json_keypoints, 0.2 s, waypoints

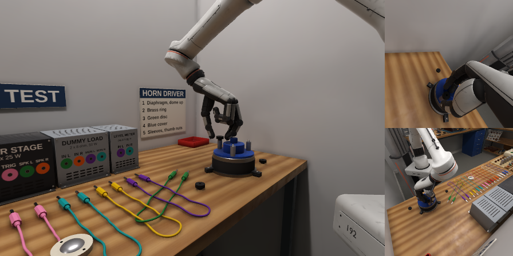R 356 -469 916, -1 -1 -100, -99 14 1, 32, tips 21 40 177, 34 93 178, 9 93 178, -14 57 93, -30 56 83. Base. Camera 422 260 1038, 4 -99 -14, -100 -4 0
{"arm": {"points": [357.3, -468.3, 1035.9, 382.3, -472.9, 915.7, 330.6, -465.8, 916.0], "thumb": [21.1, 39.8, 177.0], "index": [34.1, 93.3, 178.2], "middle": [9.2, 93.2, 178.3], "ring": [-14.0, 57.3, 93.4], "little": [-30.4, 56.4, 82.9]}, "base": [0.0, 0.0, 0.000]}

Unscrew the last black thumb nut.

{"arm": {"points": [356.3, -470.6, 1034.1, 369.0, -492.5, 914.0, 342.9, -447.7, 914.2], "thumb": [21.0, 39.6, 177.0], "index": [34.1, 93.9, 178.2], "middle": [9.2, 93.1, 178.3], "ring": [-14.0, 57.3, 93.6], "little": [-30.5, 56.0, 84.2]}, "base": [0.0, 0.1, 0.000]}
